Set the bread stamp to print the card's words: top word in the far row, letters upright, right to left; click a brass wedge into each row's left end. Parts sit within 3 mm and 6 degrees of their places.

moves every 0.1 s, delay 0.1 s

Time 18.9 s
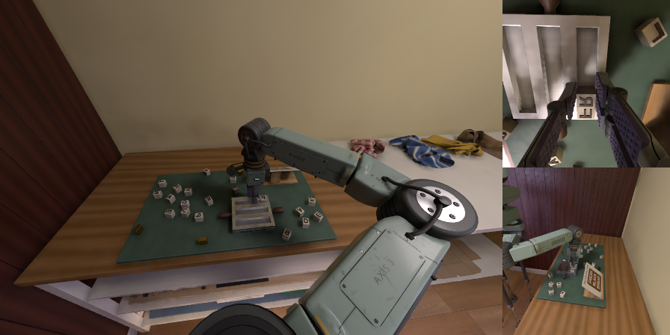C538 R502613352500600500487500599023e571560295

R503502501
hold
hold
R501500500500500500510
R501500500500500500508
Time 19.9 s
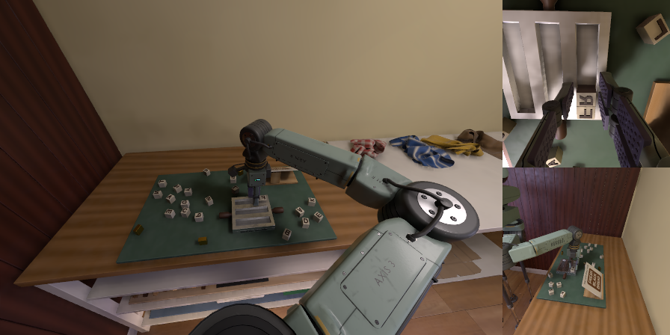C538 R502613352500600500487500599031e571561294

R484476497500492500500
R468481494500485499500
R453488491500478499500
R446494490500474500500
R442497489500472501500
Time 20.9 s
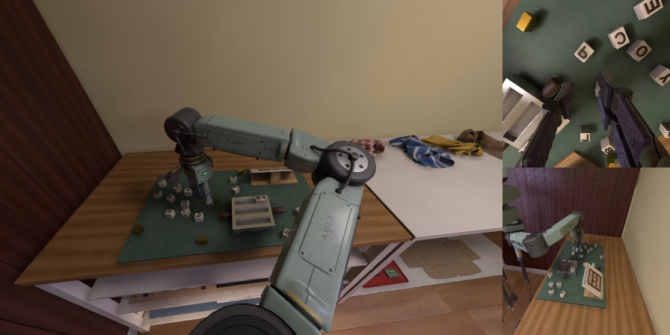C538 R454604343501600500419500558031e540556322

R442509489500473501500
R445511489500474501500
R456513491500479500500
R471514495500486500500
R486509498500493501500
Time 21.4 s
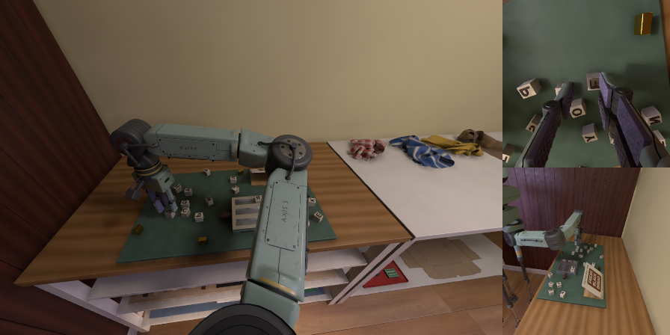C538 R429610338501600500402501521031e518559332

hold
hold
hold
R501504499
R501509498500499500500
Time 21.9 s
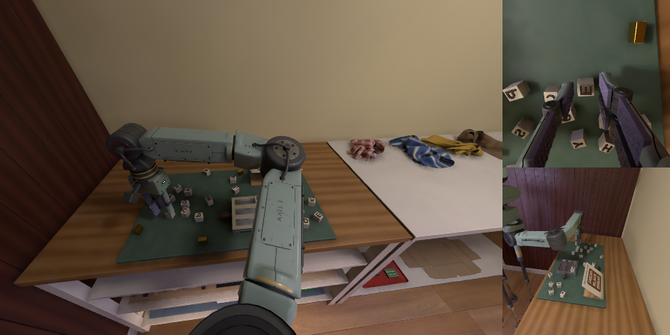C538 R428611338500600500402500519031e517560332

R501515499
R500518500
R500512500
hold
hold
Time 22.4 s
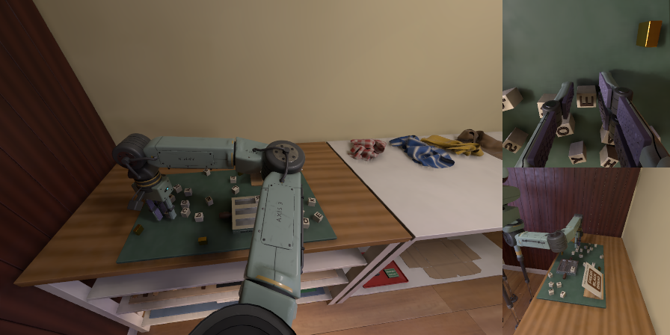C538 R428617337500600500402500518031e518563333

R500500500500500500469
hold
hold
hold
hold
hold
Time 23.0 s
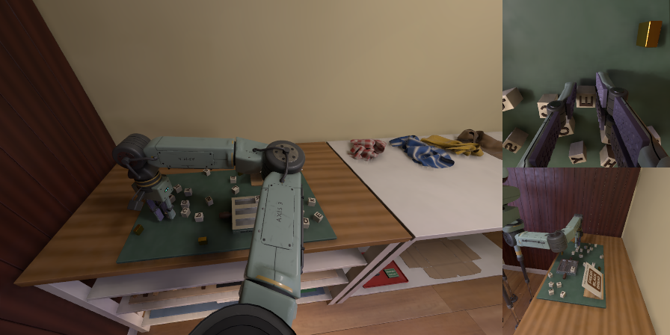C538 R428617337500600500402500518023e518563333

hold
hold
R500497500
R500484500
R502471500500501500500
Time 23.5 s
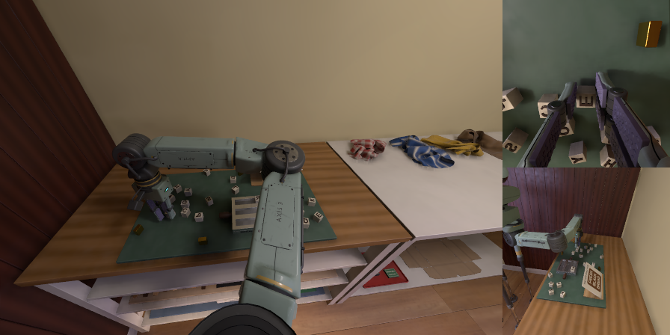C538 R428617337500600500402500518023e518563333

R514470502500507500500
R528477506500515500500
R542485509500522500500
R550488511500527500500
R554491511500529500500
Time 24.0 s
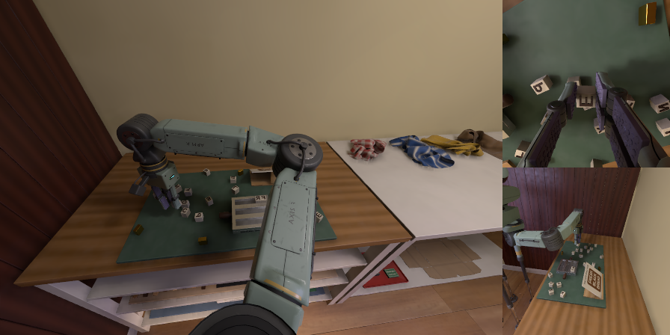C538 R441604340500600500409500541023e532556326

R555494511500529499500
R554496511499528499500
R553498512499528500500
R555500512500529500500
R554501511500529499500
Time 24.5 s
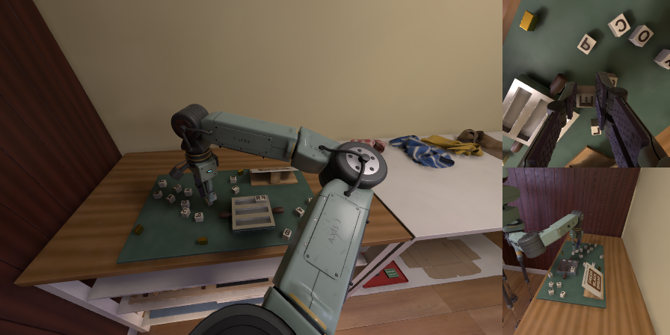C538 R469601346499600500442500581023e555554311

R554503511500529499500
R552507511500527499500
R541510509500522500500
R526511506500514500500
R512507503500507499500
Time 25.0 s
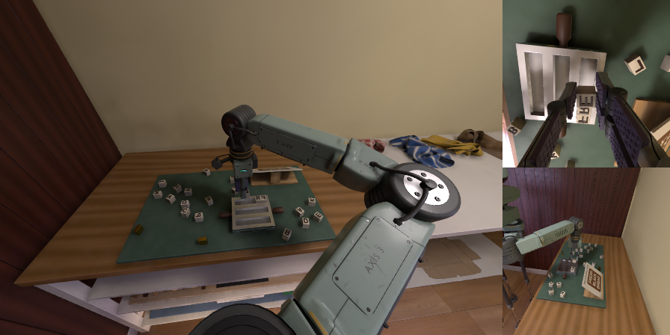C538 R493604351499600500482500598023e566555299

R504503501
R500500500
hold
R500501500
R500507500
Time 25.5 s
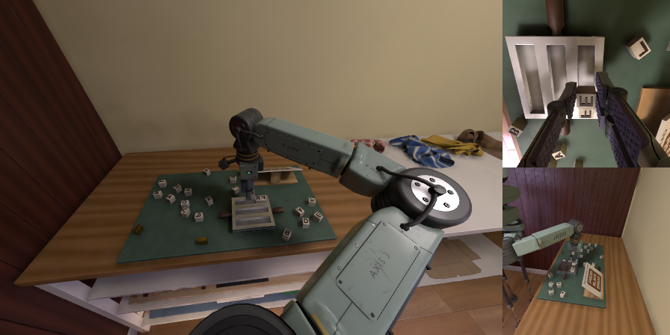C538 R496606352500600500488500599023e568556297

R500513500500499500500
R500514500
R500513500
R501510500
R501508500
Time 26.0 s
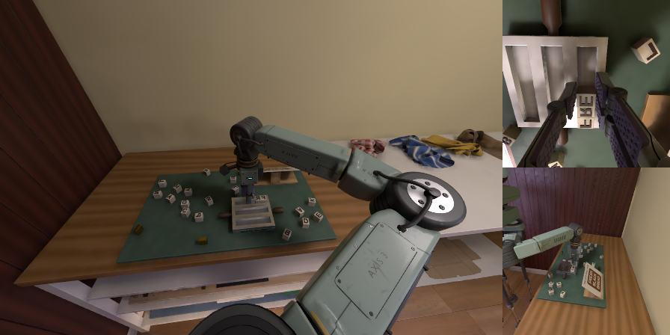C538 R496612352500600500487500599023e568558298

R502505500
R503502500
hold
hold
R501500500500500500510
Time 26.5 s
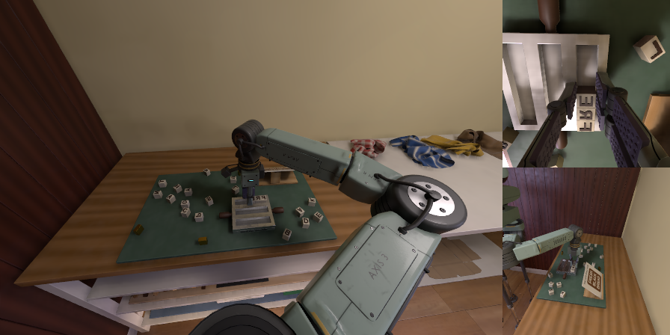C538 R497614352500600500487500599023e569560297

R501500500500500500508
hold
hold
R500498500
R500488500
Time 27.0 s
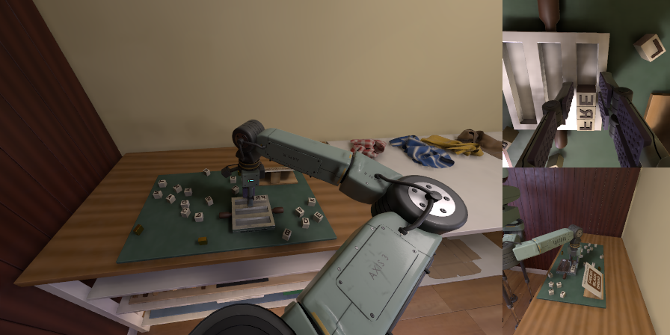C538 R497613352500600500487500599031e569560297

R497478500500499500500
R485475502500494500500
R471479505500487500500
R456488507500480500500
R448497508500476500500
